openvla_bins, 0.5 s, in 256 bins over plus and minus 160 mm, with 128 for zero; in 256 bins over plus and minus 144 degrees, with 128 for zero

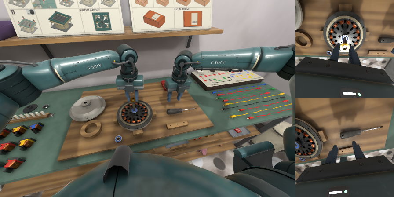R 139 1 527, 0 72 70, 98 -15 16, 45. L -74 -1 490, 0 71 70, 100 -1 1, 28. Base. Camera 517, 0 -71 -70

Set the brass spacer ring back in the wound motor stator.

128 128 128 128 128 128 105 128 154 153 128 128 128 46 128 128 128
